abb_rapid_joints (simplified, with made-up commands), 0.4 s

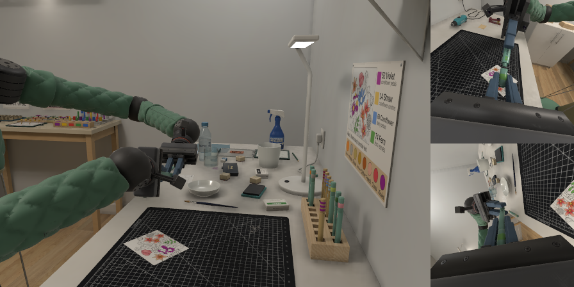R joints 58 42 -65 110 113 -42 42, 709 36 189, -2 94 -35, 1 -35 -94, 12. L joints 63 57 -74 112 126 -42 119, 708 114 160, 2 -90 -43, -100 -2 0, 15. Torso joints 610. Base. Camera 997 -750 457, -18 96 -22, 98 19 0
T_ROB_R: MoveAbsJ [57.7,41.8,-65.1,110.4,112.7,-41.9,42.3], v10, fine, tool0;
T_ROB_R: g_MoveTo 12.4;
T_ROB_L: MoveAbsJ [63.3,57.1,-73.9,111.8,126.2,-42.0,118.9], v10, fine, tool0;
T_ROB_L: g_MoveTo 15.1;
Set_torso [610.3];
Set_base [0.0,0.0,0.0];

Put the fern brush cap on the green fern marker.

T_ROB_R: MoveAbsJ [57.8,40.3,-65.9,110.0,111.0,-40.9,43.4], v40, fine, tool0;
T_ROB_R: g_MoveTo 0.3;
T_ROB_L: MoveAbsJ [63.5,56.8,-74.1,111.9,125.8,-41.8,119.6], v10, fine, tool0;
T_ROB_L: g_MoveTo 0.3;
